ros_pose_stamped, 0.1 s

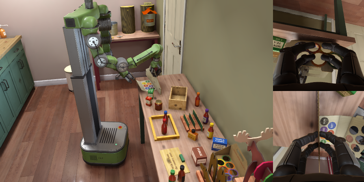R 525 16 955, -5 17 -98, -93 -38 -1, 0, tips 18 -4 145, 18 8 145, -18 7 146, -18 -5 146. L 322 25 891, 64 16 -75, -34 94 -8, 14, tips 18 15 131, 18 -16 131, -18 -16 131, -18 14 130. Base. Camera 567 -1768 1879, -10 85 -52, 99 9 -4
right_pose: {position: {x: 0.5251, y: 0.0165, z: 0.9552}, orientation: {x: -0.827, y: 0.556, z: 0.069, w: 0.053}}
right_gripper: {position: 0.0000}
right_thumb: {thumb_x: 0.0184, thumb_y: -0.0044, thumb_z: 0.1452}
right_index: {index_x: 0.0184, index_y: 0.0075, index_z: 0.1451}
right_middle: {middle_x: -0.0184, middle_y: 0.0073, middle_z: 0.1461}
right_ring: {ring_x: -0.0184, ring_y: -0.0046, ring_z: 0.1455}
left_pose: {position: {x: 0.3224, y: 0.0247, z: 0.8905}, orientation: {x: -0.175, y: 0.920, z: 0.021, w: 0.350}}
left_gripper: {position: 0.0144}
left_thumb: {thumb_x: 0.0184, thumb_y: 0.0148, thumb_z: 0.1307}
left_index: {index_x: 0.0184, index_y: -0.0157, index_z: 0.1312}
left_middle: {middle_x: -0.0184, middle_y: -0.0157, middle_z: 0.1312}
left_ring: {ring_x: -0.0184, ring_y: 0.0142, ring_z: 0.1302}
base: {forward: 0.0000, left: 0.0000, turn_left: 0.000}

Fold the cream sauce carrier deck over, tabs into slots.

right_pose: {position: {x: 0.5231, y: 0.0146, z: 0.9457}, orientation: {x: -0.826, y: 0.557, z: 0.071, w: 0.048}}
right_thumb: {thumb_x: 0.0184, thumb_y: 0.0223, thumb_z: 0.1270}
right_index: {index_x: 0.0184, index_y: -0.0298, index_z: 0.1174}
right_middle: {middle_x: -0.0184, middle_y: -0.0330, middle_z: 0.1163}
right_ring: {ring_x: -0.0184, ring_y: 0.0330, ring_z: 0.1162}
left_pose: {position: {x: 0.3427, y: 0.0332, z: 0.8952}, orientation: {x: -0.171, y: 0.901, z: 0.039, w: 0.398}}
left_gripper: {position: 0.0141}
left_thumb: {thumb_x: 0.0184, thumb_y: 0.0143, thumb_z: 0.1300}
left_index: {index_x: 0.0184, index_y: -0.0163, index_z: 0.1312}
left_middle: {middle_x: -0.0184, middle_y: -0.0154, middle_z: 0.1310}
left_ring: {ring_x: -0.0184, ring_y: 0.0139, ring_z: 0.1299}
